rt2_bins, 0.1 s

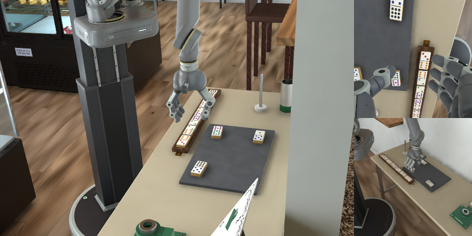R 472 123 154, 0 0 -100, -70 -72 0, 70, tips 0 -47 176, 30 45 178, 0 46 178, -30 45 178. Base. Camera 1799 -590 963, -79 39 -48, 47 88 -6

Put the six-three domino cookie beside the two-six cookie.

1 128 128 128 128 128 128 138 128 128 128 128 128 128 128 128 128 128 128 128 128 128 128
